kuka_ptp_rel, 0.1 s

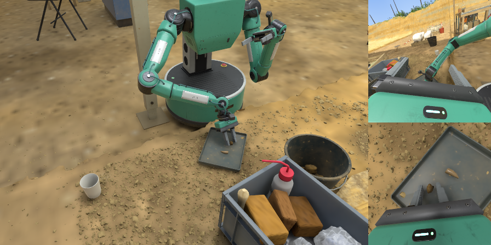R joints 58 42 -88 100 33 -60 -114, 636 -188 274, 53 5 -85, 11 -99 0, 34. L joints 21 4 -6 143 70 -83 142, 415 33 679, 29 -95 -7, -88 -24 -42, 110. Torso joints 152. Camera 1401 -786 1205, -70 31 -65, 42 91 -2

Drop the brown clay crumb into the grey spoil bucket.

R: PTP_REL {A1 -0.01, A2 -0.04, A3 -0.01, A4 -0.09, A5 0.00, A6 0.05, A7 -0.02}
